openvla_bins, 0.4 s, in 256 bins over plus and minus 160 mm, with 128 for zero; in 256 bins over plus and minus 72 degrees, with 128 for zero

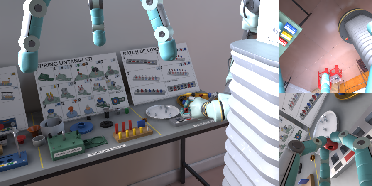R 208 65 1203, -38 0 93, 17 98 6, 13, tips 0 -6 146, 17 8 147, -17 8 147. L -46 -54 317, 5 94 34, -15 -33 93, 142, tips 0 82 147, 71 -41 147, -71 -41 147. Base. Camera 553, -5 -94 -34

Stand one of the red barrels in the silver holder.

129 140 133 128 128 128 0 128 128 128 128 128 128 128 128 128 128 128 128 128 128 128 255 128 128 128 128 128 128 128 128 128 128 128 128
